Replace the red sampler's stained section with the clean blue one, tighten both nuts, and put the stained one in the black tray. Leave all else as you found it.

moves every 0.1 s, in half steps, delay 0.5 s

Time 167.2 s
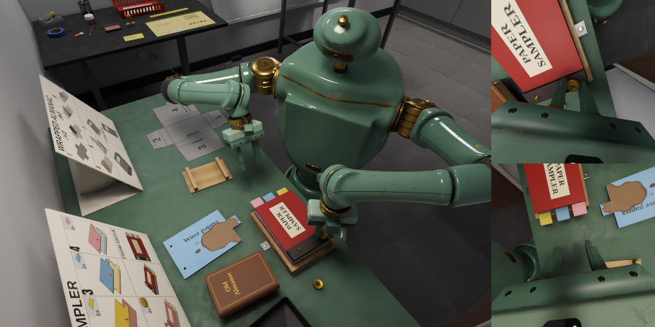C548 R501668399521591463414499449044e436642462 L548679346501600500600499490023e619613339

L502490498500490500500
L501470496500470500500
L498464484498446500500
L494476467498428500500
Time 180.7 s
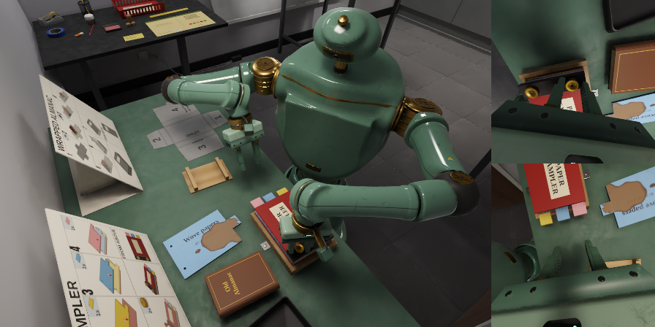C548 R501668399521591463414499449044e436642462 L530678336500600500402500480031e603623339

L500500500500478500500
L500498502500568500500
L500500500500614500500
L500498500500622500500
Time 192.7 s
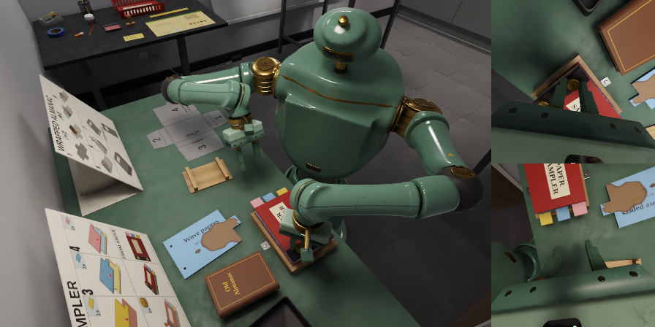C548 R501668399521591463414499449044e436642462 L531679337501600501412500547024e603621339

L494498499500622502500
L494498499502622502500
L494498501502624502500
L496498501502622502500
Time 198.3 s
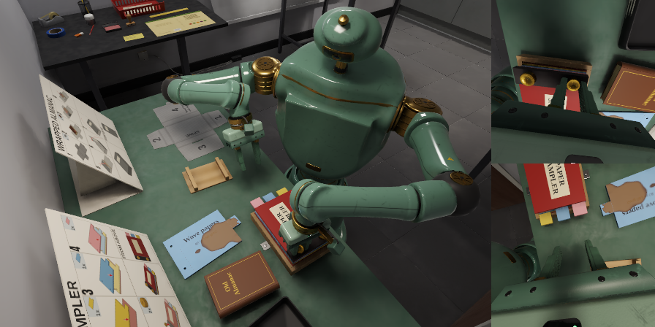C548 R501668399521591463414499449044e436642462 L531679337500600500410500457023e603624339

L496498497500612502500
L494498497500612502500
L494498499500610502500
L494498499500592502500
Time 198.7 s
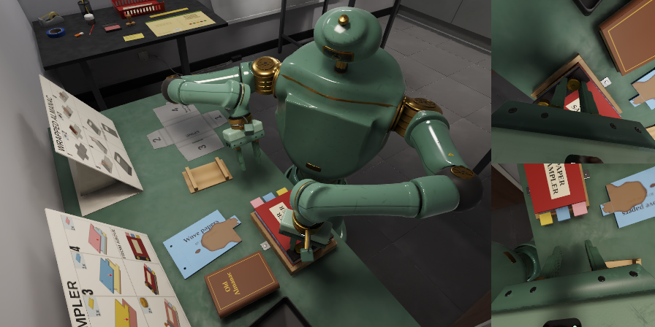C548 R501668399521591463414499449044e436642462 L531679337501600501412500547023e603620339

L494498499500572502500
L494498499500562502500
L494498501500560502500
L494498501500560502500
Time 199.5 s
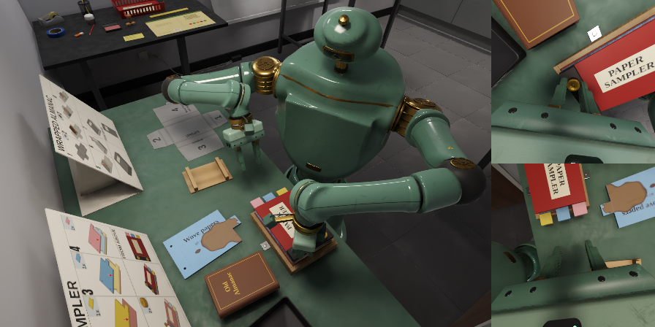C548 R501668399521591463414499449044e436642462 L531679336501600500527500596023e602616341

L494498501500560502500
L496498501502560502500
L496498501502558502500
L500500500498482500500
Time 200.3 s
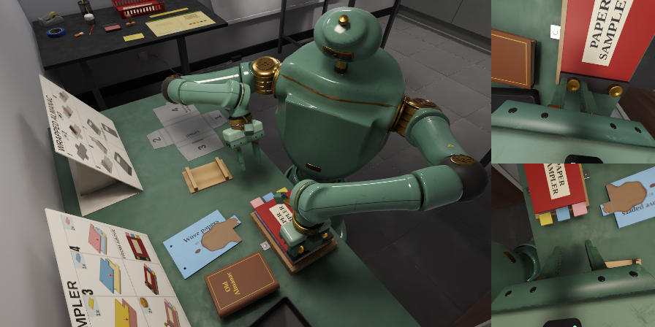C548 R501668399521591464414499449044e436642462 L531679336501600500591499541023e602614341

L498500502500522500500
L498500500500544500500
L500500500500556500500
L500498500500558500500
L500498500500560500500
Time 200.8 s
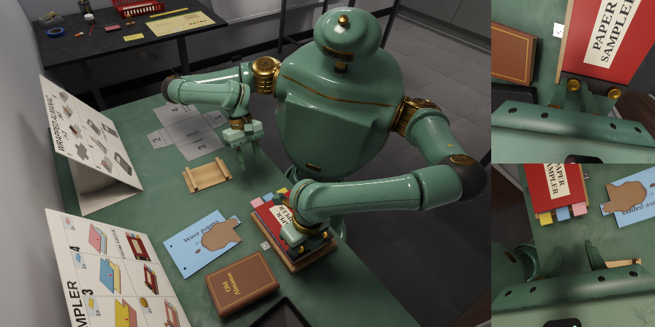C548 R501668399521591463414499449044e436642462 L531679336501600499585500552023e602614341

L500498502500556500500
L500498502500536500500
hold
hold
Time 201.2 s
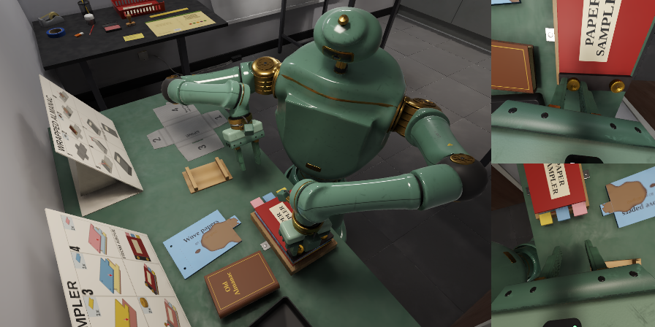C548 R501668399521591463414499449044e436642462 L531679336501600499595500530023e602614341

L500498500500502500516
hold
hold
L502500502
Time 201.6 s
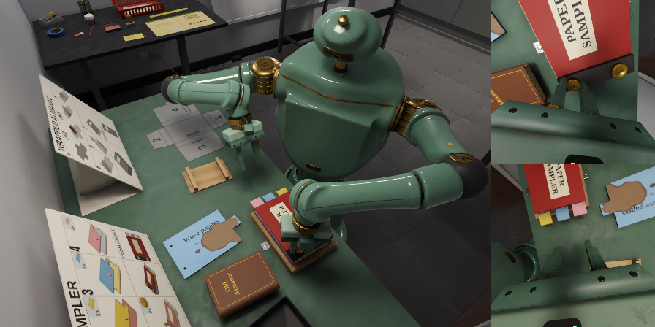C548 R501668399521591463414499449044e436642462 L531679336500600499600500495024e602613341

L502496502
L502472502
R500500500500502500500 L501444504500500502500
R499502494500508500500 L504420517495500509500
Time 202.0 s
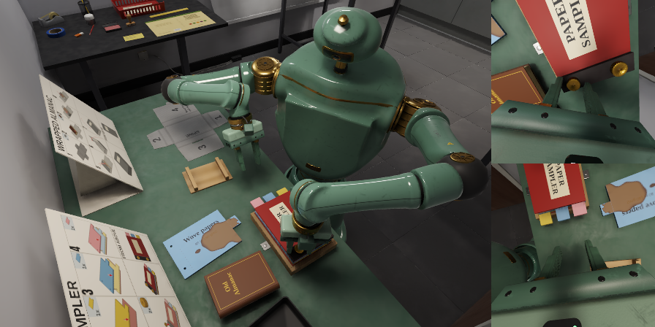C548 R501668399521591463414499449044e436642462 L531679336500600499600500494040e602613341

R496506487500516500500 L510408534490500517500
R494508481500526500500 L516406550485500524500
R493510475500532500500 L517408559484500530500
R492512471498536500500 L516412561484500532500
R490512470498536500500 L517416559484500532500
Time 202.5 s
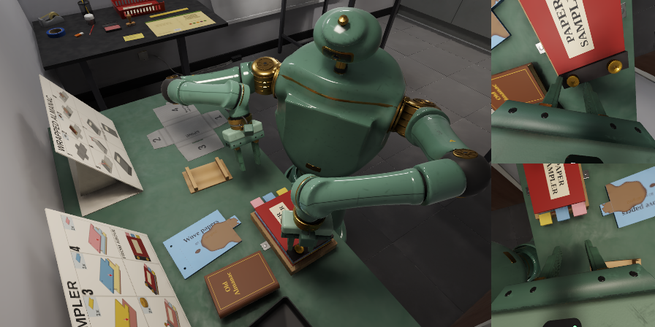C548 R500668399520591463414499449044e436642462 L531673336500600499600500493040e603610342

R490512472500536500500 L514432550486500526500
R491512473500536500500 L511452536492500517500
R490514472500536502500 L506476517495500507500
R490512472500536502500 L501492506
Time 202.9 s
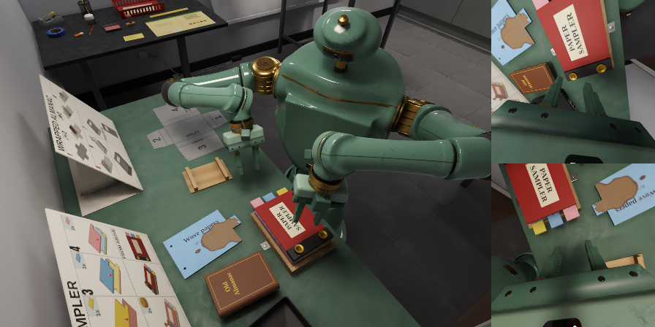C548 R499670395516591461408499462044e437642458 L533657344486599490599513493040e615601344

R490512472498536500500 L500498502
R491512475498536500500
R491512475500536500500e512490467
R491512475500536500500e512480467
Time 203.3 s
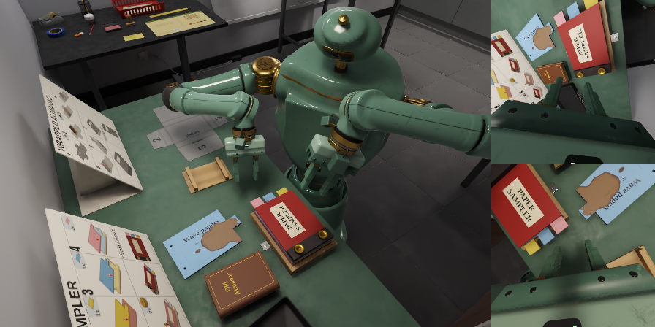C548 R497673389505591458401500487044e439643452 L536641355466592479594533490040e625596347

R489512474500536500500e512476469
R489512474500536500500e514476468
R491512475498534502500e514478470
R491512475498534502500e516478470
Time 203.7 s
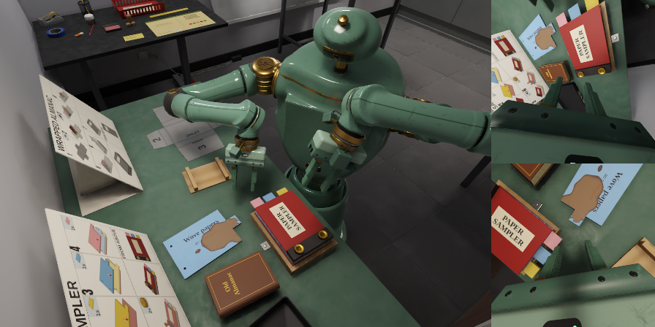C548 R495676382492591458402500517044e441644445 L537639356464591478593534489040e626595347

R491512475500536500500e518478468
R491512475500536500500e518478468
R491512477500534500500e518480470
R493510479498532500500e518480474
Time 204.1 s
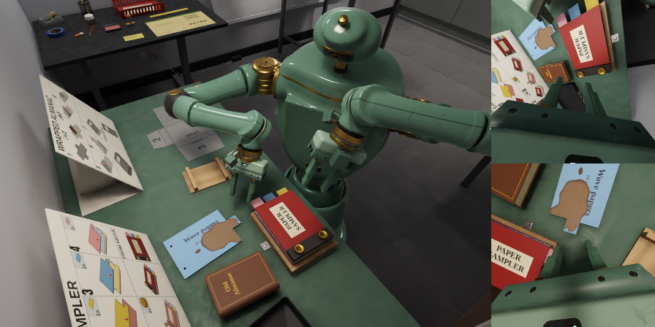C548 R492679376482591462410500543044e444639438 L537639356464591478593534490040e626595347

R494508483498526500500e517484478
R495506489500518500500e512490485
R499502496500508500500e507494493
hold
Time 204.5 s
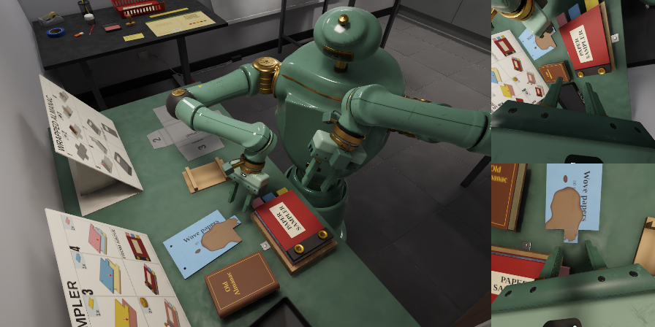C548 R490682371472591468424499565044e448635431 L537639356464591478593534490040e626595347

hold
hold
R500500500
hold
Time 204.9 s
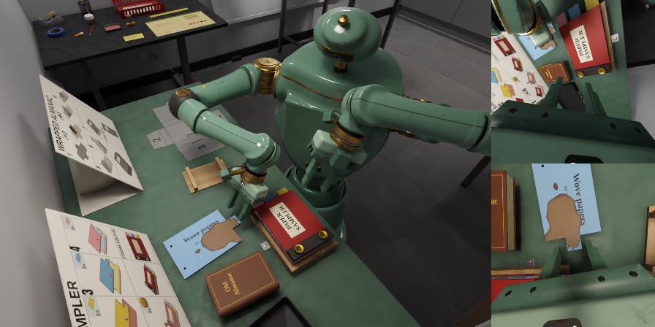C548 R489684367467591474438500579044e451631426 L537639356464591478593534490040e625595347

hold
R500506500503502494500
R498512498507502491500e498504502
R497516496509502489500e498502502
R497516496510500487500e498504502
R498518498510500487500
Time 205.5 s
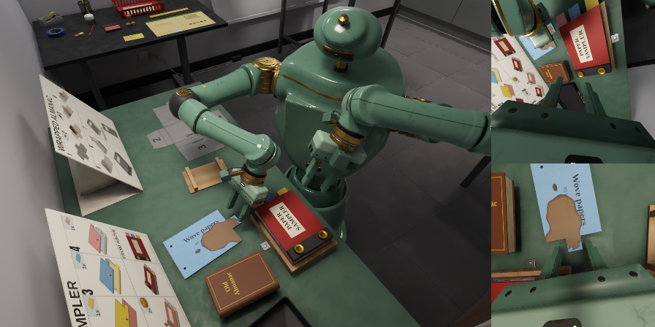C548 R489684366466591474439500579044e451631426 L537639356464591478593534490040e626595347

R498520498508502489500
R498522498505502493500
R500524500503500496500
R500522502
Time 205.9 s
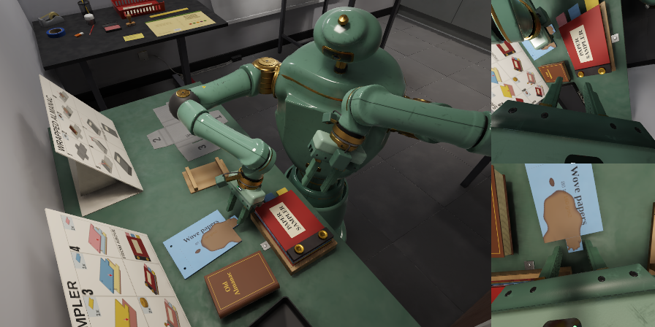C548 R488687366472594479440500580044e451632426 L537639356464591478593534490040e626595347

R500516502
hold
hold
hold
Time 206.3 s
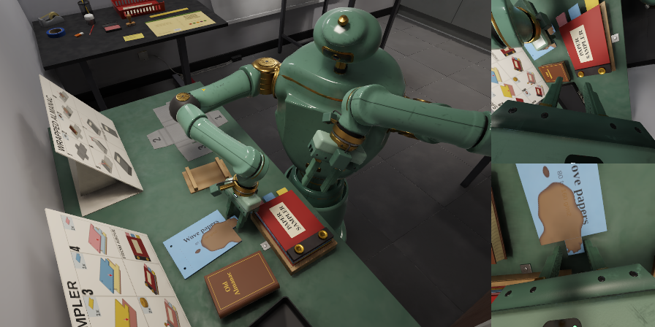C548 R488692365479597485441500580044e451635426 L537639356464591478593534490040e626595347

R502504500500500500460
R502504500500500500460
R500506500502500500460
R500506500502500500490
R500506502500500500490
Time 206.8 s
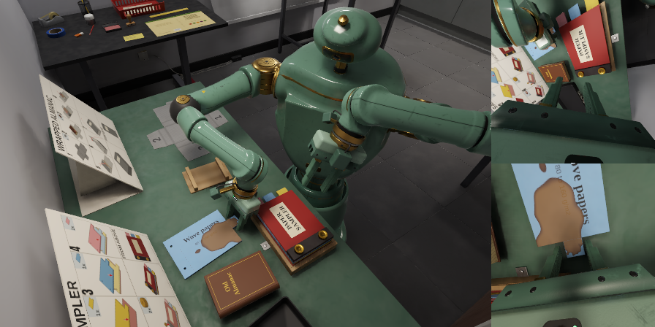C548 R488694365479597484440500580044e451637427 L537639356464591478593534489040e626595347

R500506502500500500490
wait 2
R500486500
R500464500
R500438500
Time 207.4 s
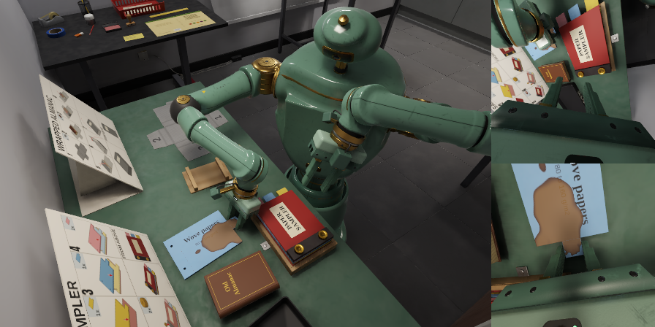C548 R488694365479597484440501580033e451637427 L537639356464591478593534489040e626595347

R500424502
R500416500
R500414500
R500426500
R500448500
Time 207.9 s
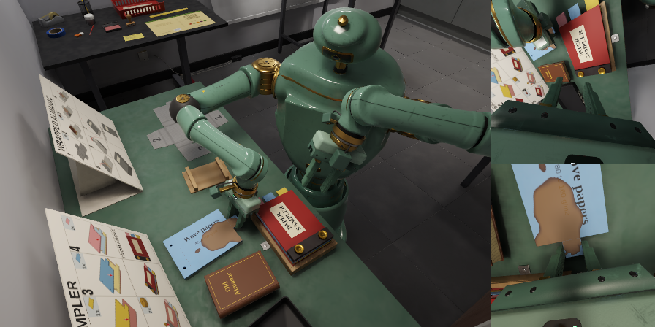C548 R488691365480597485440500580033e451635427 L537639356464591478593534490040e625595347

R500472500
hold
hold
hold
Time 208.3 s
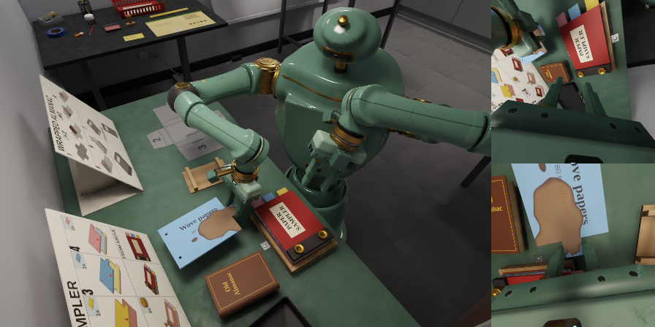C548 R488675365480597485440500580033e451625427 L537639356464591478593534490040e626595347

R502498502 B501501502
B504505508
B508511516
B511517524
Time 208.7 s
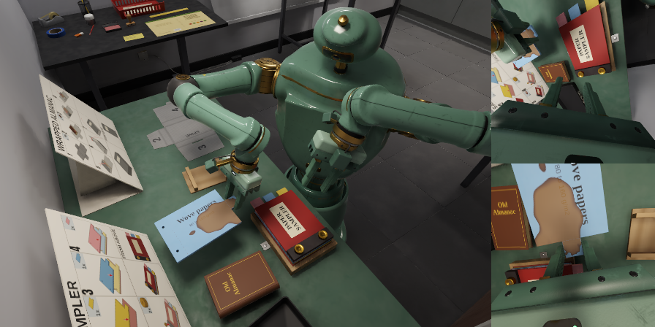C548 R488668365480597485440500580033e452621427 L537639356464591478593534490040e626595347

B514521532
B517525537
R500498500500500502500 B519527541
B520529543
B519529543
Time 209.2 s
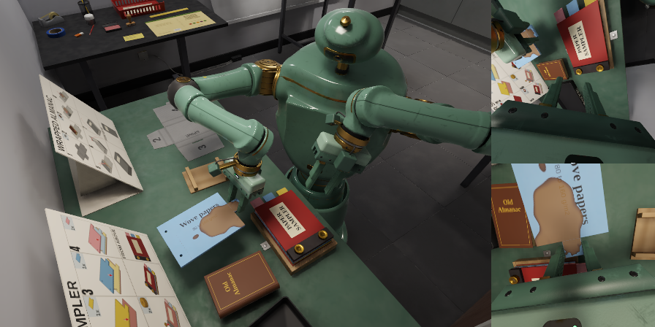C548 R491668361480597484439501579033e454621422 L540639353465591477594534492040e629595346

B518528541
B517526538
B515522532
R500498502 B512517525
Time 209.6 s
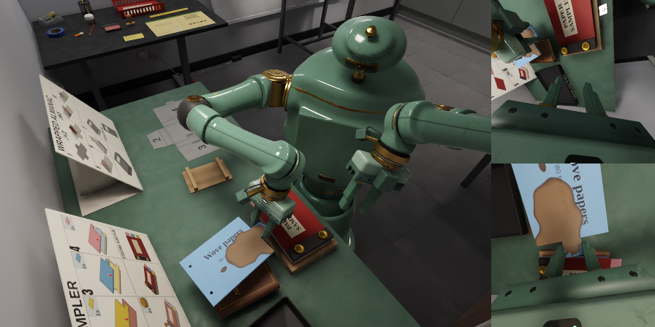C548 R506668344482597482432500573033e465621398 L556639341467591474594534500040e648595341

B508511517
B504505508
hold
L497498504500500500500
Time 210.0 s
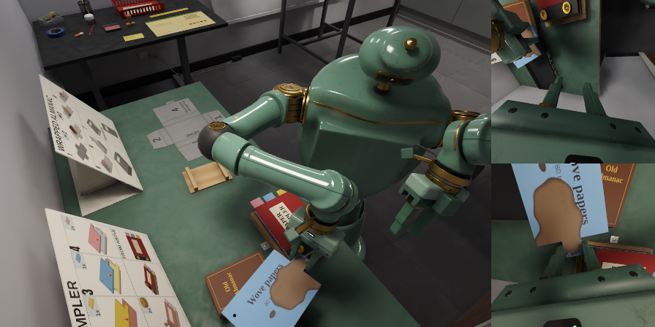C548 R532668321484597480422500563033e481621372 L581639324471591470593534513040e669595338

hold
hold
R493500495500490500500
R481502487500480500500
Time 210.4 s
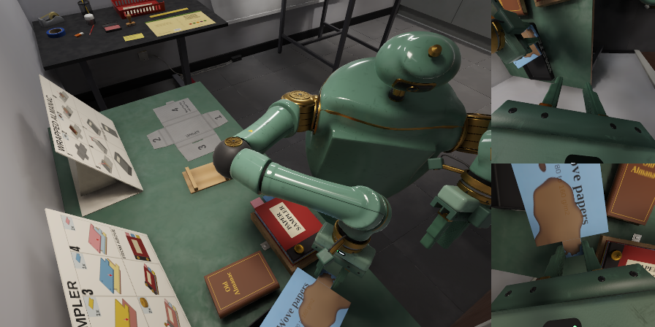C548 R542668313484597480419499559033e489621362 L592639319472591468592534518040e679595337

R472506480498472502500
R469508474498468502500
R467508472500464502500
R467508474500462500500
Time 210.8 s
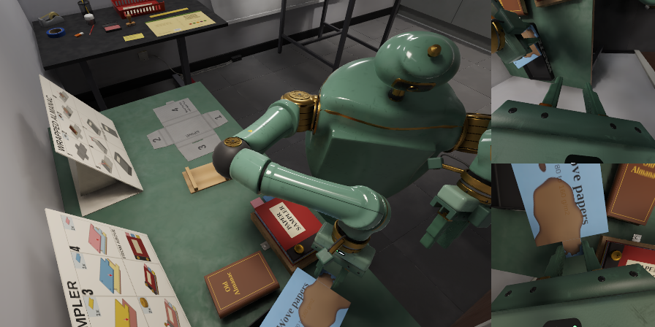C548 R542668313485597479419500559033e489621362 L592639319472591469592534518040e679595337

R465508473498462500500
R465508473498462502500
R465508473498464502500
R469510474500464500500
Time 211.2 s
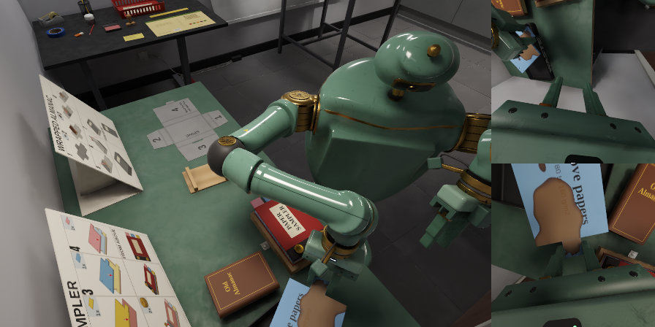C548 R537669309489597477409500542033e485622364 L591639319472591469592534518040e679595337

R467508474500464500500
R467508474498462502500
R467508475498462502500
R467508475498462500500
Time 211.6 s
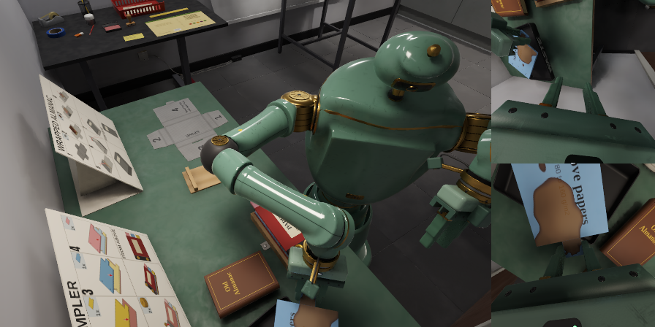C548 R530671303496597475401500514033e481624367 L591639319472591469592534518040e679595337

R467508475498464500500
R467508475498464500500
R467508475500464502500
R469506476500466502500
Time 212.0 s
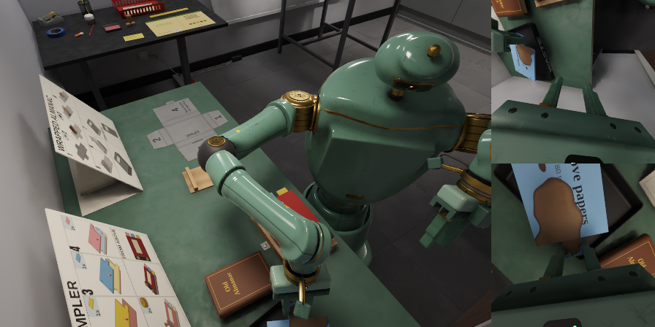C548 R523674297503597475401500486033e479626369 L591639319472591469592534518040e679595337

R476506483498472500500
R483504488498480500500
R491500495
hold
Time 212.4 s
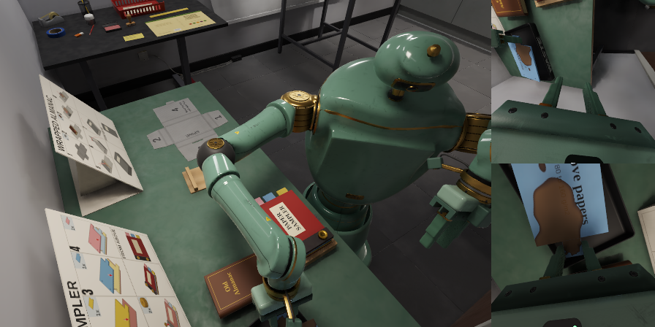C548 R516676291511597477409500459033e479628369 L591639319472591469592534518040e679595337

R500496500498500500500
hold
R500498502
hold
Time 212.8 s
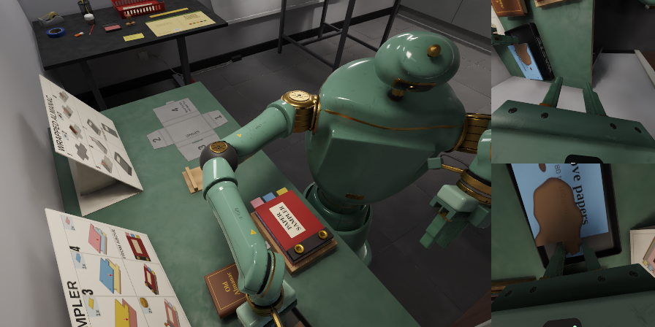C548 R511678287515597479418500442033e481629367 L591639319472591469592534518040e679595337

hold
hold
hold
hold
hold
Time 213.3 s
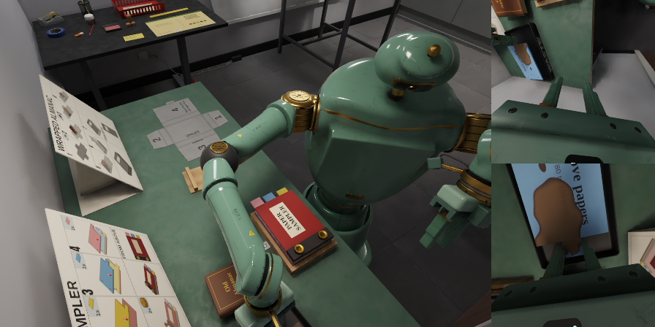C548 R510678287515597479420500440033e481629367 L591639319472591469592534518040e679595337

R502496500
hold
R502498500
R502498500
hold
R502500500500500498500
R502516498
R503532496
R502544498
R502544500
R502542502
R500534502
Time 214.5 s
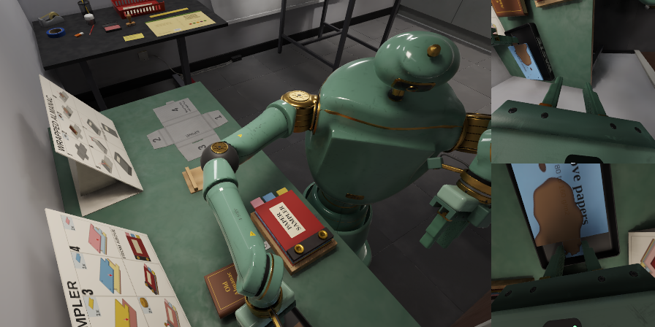C548 R511678286516597479420500440033e481629367 L591639319472591469592534518040e679595337

R500518500
hold
hold
hold
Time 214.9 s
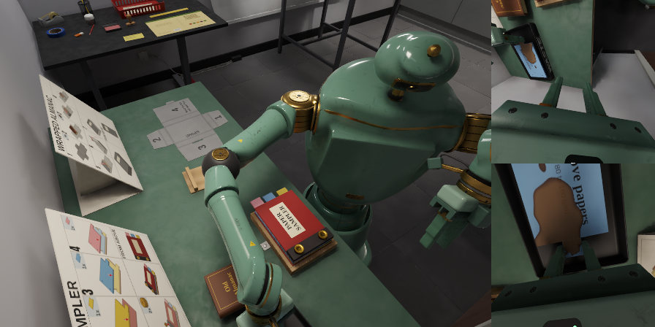C548 R511686286516597480420500440033e481633366 L591639319472591469592534518040e679595337

R500500502
R500504502
R502506502
R502506502
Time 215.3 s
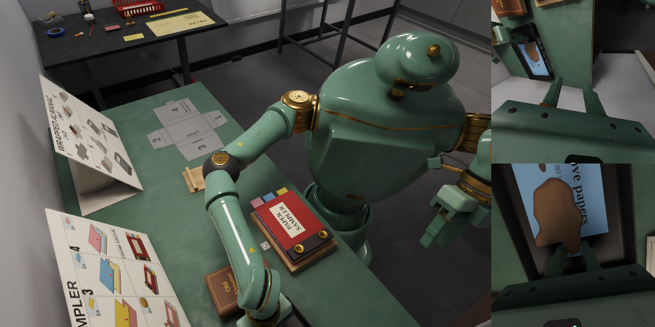C548 R511691286516597479420500440033e482636366 L591639319472591469592534518040e679595337

R500508502
R500510502
R500498500500500500500
hold
hold
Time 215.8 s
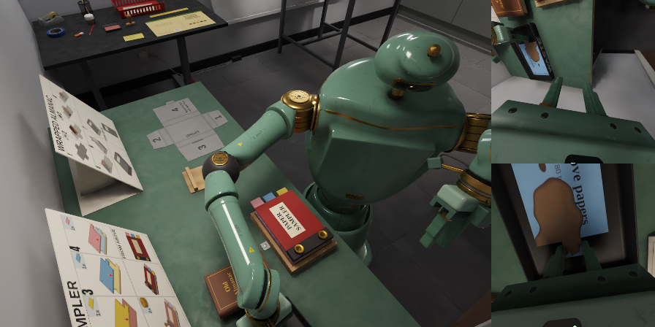C548 R511692286516596479420501440033e481637366 L591639319472591469592534518040e679595337

R502498502
hold
hold
R500498502500500500511
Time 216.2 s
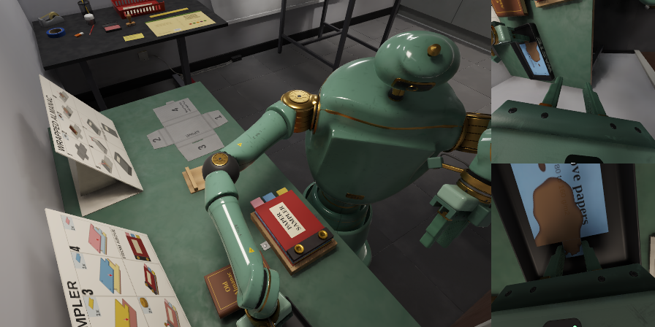C548 R511693286517596478420501441033e481637366 L591639319472591469592534518040e679595337

R500498502502500502500
hold
hold
hold
